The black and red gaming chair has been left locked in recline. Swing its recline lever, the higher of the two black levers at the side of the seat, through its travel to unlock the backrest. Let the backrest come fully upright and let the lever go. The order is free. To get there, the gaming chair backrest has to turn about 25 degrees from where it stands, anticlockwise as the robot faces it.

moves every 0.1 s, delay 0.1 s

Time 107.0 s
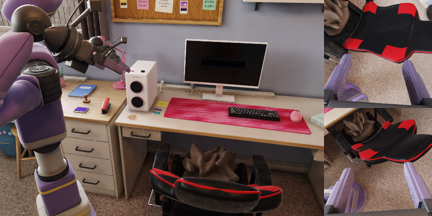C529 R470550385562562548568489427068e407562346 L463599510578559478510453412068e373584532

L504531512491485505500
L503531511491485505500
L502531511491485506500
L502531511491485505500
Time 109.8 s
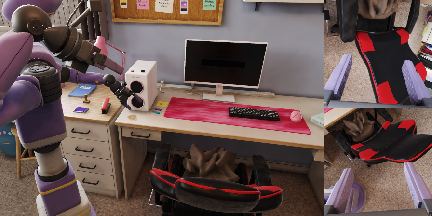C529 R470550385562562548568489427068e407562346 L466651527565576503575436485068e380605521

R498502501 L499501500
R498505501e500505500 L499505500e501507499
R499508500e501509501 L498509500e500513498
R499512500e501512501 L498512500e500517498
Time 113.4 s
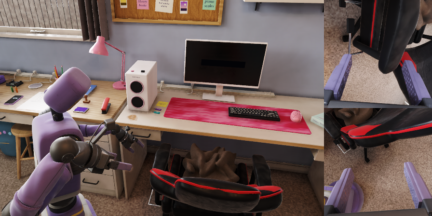C529 R470625385562562548568489427068e407639352 L465726527565576502575436485068e379687518

R498518500e503519502 L499519500e501522500
R498518500e503519502 L499518500e501523500
R498517500e503518502 L499516500e501523500
R498513500e504516502 L499513500e501522500
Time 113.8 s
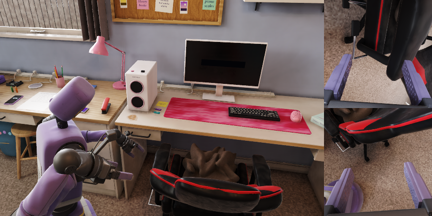C529 R470633385562562548568489428068e407646353 L465733527565576502576436485068e379695518

R498509500e503511502 L500509500e501516499
R499506500e502507501 L500505500501500499500e502510498
L499502500e501505498
R498501500 Le501502498
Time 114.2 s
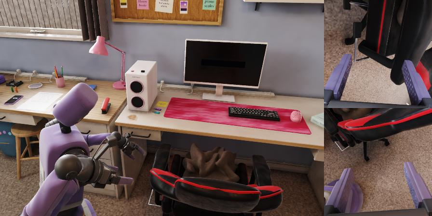C529 R470636385562562548568489427068e408651354 L466737527565576503575436485068e379702518

R498500500
hold
hold
hold
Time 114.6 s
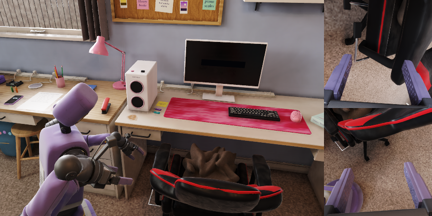C529 R470636385562562548568489427068e408652354 L466737527565576503575436485068e379703517

R499503500 L499503500e502504499
R499508501e503509500 L499509500e502512497
R500514501e504515501 L499515500e503520496
R500520501e504520502 L499520500499500501500e503524496
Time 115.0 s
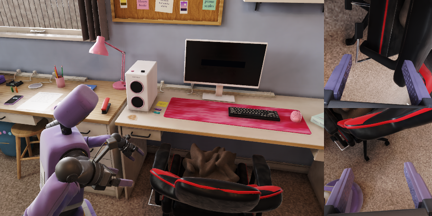C529 R470639385562562548568489427068e409654354 L465740527565576503575436485068e379705517

R499525500e503525503 L499525500e503525495
R499524500e502524503 L499525500e502524496
R499520500499500500500e503520503 L499521500e501523498
R499519501e504519503 L499519500e501523499
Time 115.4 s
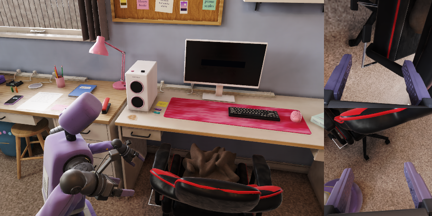C529 R471650386562562548568489427068e409664355 L465751527564576502576437485068e380716515

R499519501e504520503 L499519500e501523499
R498519500e503520503 L499519500e501523499
R498519500e503520503 L499519500e502523499
R499520500e504521503 L499520500e502523498
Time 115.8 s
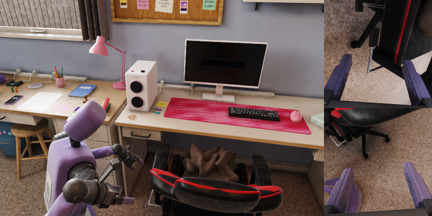C529 R470659386562563548568488428068e410674356 L465760527564576502576436485068e380726514

R499519500e504520503 L499519500e502523498
R498519499e504521503 L500519499e502523498
R498519499e504522503 L500519500e502523498
R498518500501500500500e504520503 L499517500e502523498
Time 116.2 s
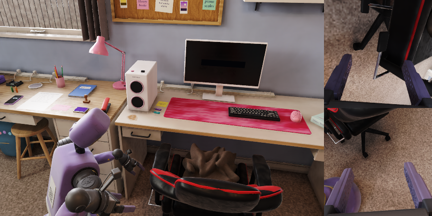C529 R470668386562563548568488428068e411684358 L465769526564576502576436485068e380737514

R498514500e505517503 L499512500501500499500e502522499
R498507500e506511501 L500506501e502516499
L500501500e503507498
hold
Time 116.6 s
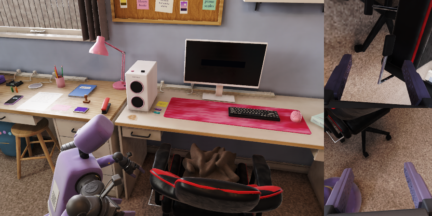C529 R470673386562562548568489428068e413692359 L465773527565576503575436484068e380746513

R499500499
L499501500
hold
L502502499
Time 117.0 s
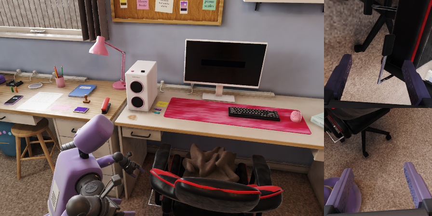C529 R470673385562562548568489427068e413692359 L465773527565576503575436485068e381746512

L508505496499501500500
L515509493498502500500
L520513490497503500500
L523516489496503500500
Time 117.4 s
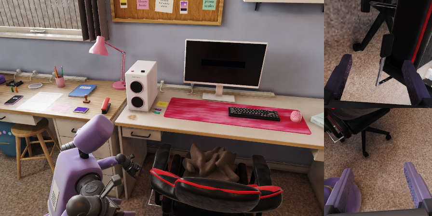C529 R470673385562562548568489427068e413692359 L471777524565576500575436484068e384747512

L524518489496502501500
L524519489497502501500
L524521490497503500500
L522520492497503500500
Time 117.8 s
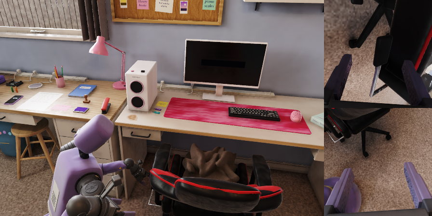C529 R470673385562562548568489427068e413692359 L482785519564577493575436485068e396747509

L517517494497502500500
L512514496498502500500
L508510497
L505506498499500500500
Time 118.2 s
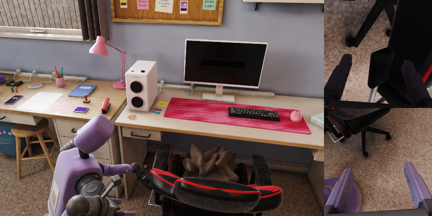C529 R470673385562562548568489427068e413692359 L490794517563576487575436484068e407745507

hold
L499500500500500500500
L499499500500500500460
L499499500500500500460
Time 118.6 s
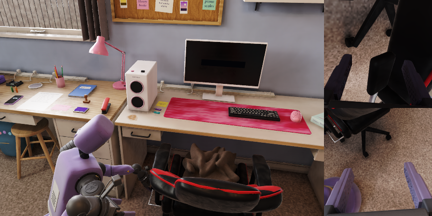C529 R470673385562562548568489427068e413692359 L491794517563576487575436485068e408745507

L499499500500500500460
L499499500500500500460
L499499500500500500464
hold
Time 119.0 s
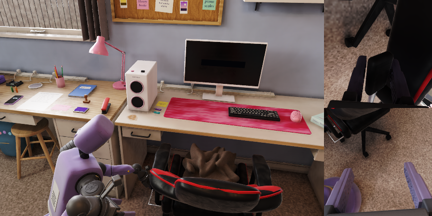C529 R470673385562562548568489427068e413692359 L491794517563576487575435485030e409744507

hold
hold
L498498500501501500500
L498494499502502500500
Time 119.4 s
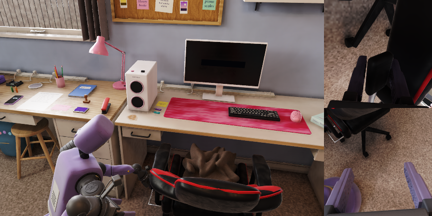C529 R470673385562562548568489427068e413692359 L491794517563576487575435484030e409744507

L498489499504504500500
L497486498504506500500
R498499500 L497484497505507501500
L497483496505508502500
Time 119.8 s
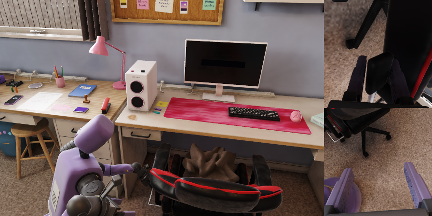C529 R470673385562562548568489428068e413692359 L491790516564576489573435477030e407745508

L496482494505509502500
L496482494506508501500
L497483494506508501500
L498483495505507502500
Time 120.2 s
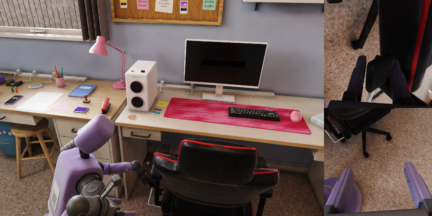C529 R470673385562562548568489427068e413692359 L490784514562578489570440462030e405745509

L498484495504505502500
L497488493504505502500
L499489496504506501500
L499491498504505501500
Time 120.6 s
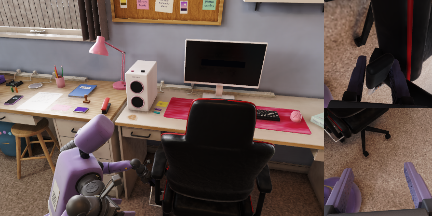C529 R470673385562562548568489427068e413692359 L489781512560579490570442458030e405745510

hold
hold
L500495500502502501500
L500498502500501501500
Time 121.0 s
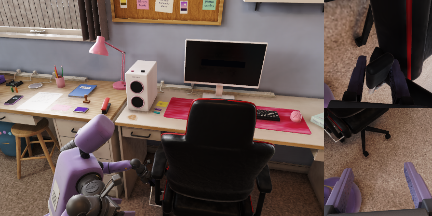C529 R470673385562562548568489427068e413692359 L489781512560579490569442457030e405745510

L501504505497498500500
L502509507496495499500
L502512508496492500500
L502514508496492502500
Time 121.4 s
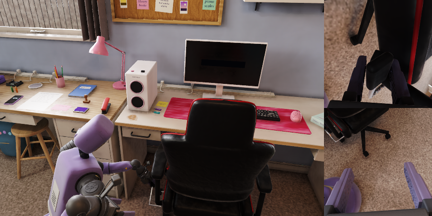C529 R470673385562562548568489427068e413692359 L490786514564576485570436468030e405745509

L501514507497492503500
L500512506498493503500
R499499500 L500510504498495503500
L500507503499497503538
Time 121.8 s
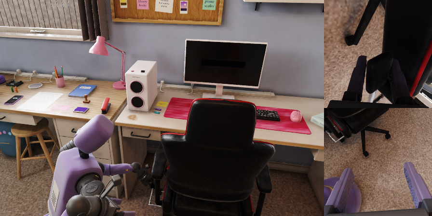C529 R470673385562562548568489427068e413692359 L491791516565575485572434479030e406745508

L500503502501498503500
hold
hold
hold
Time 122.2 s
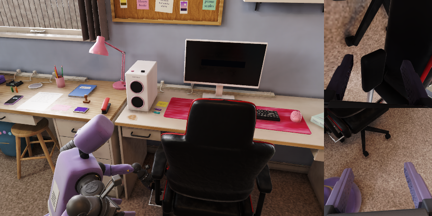C529 R470673385562562548568489428068e413692359 L491792516564576486574435481068e408744508

hold
L498498500
L493493501
L488487503
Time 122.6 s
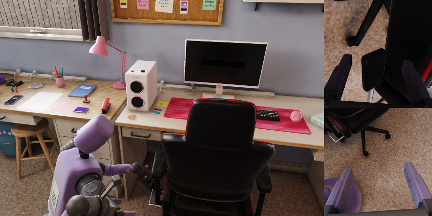C529 R470673385562562548568489427068e413692359 L490792517563576487574436481068e408744508

L483481505
L479476505499499500500
L476473507
L473471508
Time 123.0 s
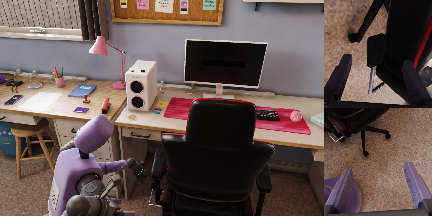C529 R470673385562562548568489428068e413692359 L482783519563576487574436482068e399746510

L472471509499500500500
L472471510
L471471510499499501500
L472472510
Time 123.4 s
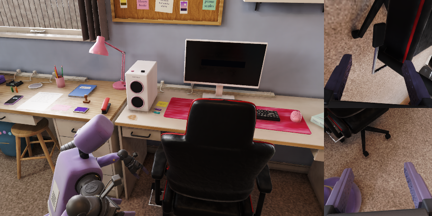C529 R470673385562562548568489428068e413692359 L470770523563576487575436483068e387744516

L474475509499500500500
L478478508
L483483507499500500500
L488489505
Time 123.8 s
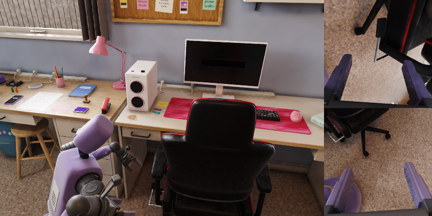C529 R470673385562562548568489428068e413692359 L459759527563577487575436484068e378740520

L494494503
hold
L499499500
hold
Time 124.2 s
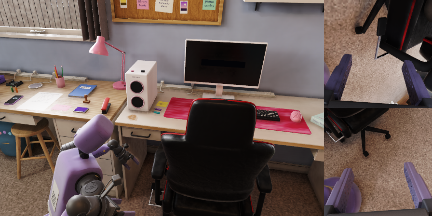C529 R470673385562562548568489428068e413692359 L457757528563577487575436485068e376739522

hold
hold
hold
hold
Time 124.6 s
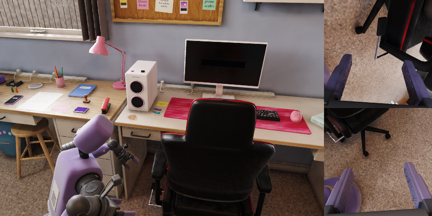C529 R470673385562562548568489427068e413692359 L457757528563577487575436485068e376739522

hold
hold
hold
hold
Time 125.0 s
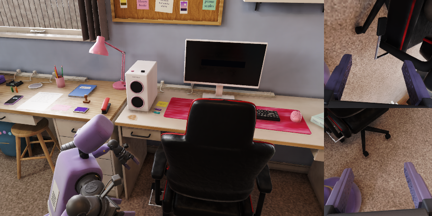C529 R470673385562562548568489427068e413692359 L457757528563577487575436485068e376739522

hold
hold
hold
hold
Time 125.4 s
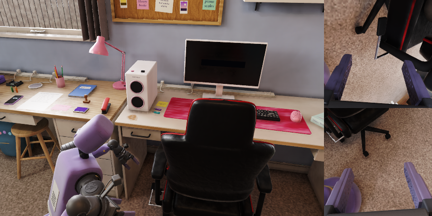C529 R470673385562562548568489427068e413692359 L457757528563577487575436485068e376739522

hold
hold
hold
hold
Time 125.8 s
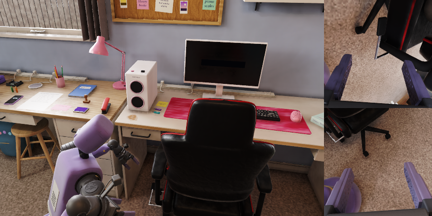C529 R470673385562562548568489427068e413692359 L457757528563577487575436485068e376739522

done
